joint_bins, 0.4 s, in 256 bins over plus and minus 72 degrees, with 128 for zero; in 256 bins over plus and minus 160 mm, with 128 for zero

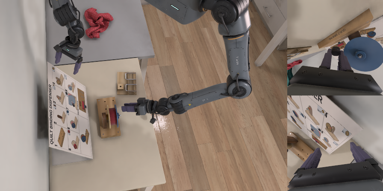R joints 79 57 -114 121 -48 -43 -51, 428 -260 232, 42 -2 -91, 19 -98 11, 94. L joints 3 38 -62 87 -3 11 -16, 346 49 77, 45 -79 -42, 82 18 54, 25. Torso joints 711. Base. Camera 836 432 1299, -43 -25 -87, -63 77 9

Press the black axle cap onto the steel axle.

128 128 128 128 128 128 128 255 130 127 126 115 136 160 110 0 128 128 128 128
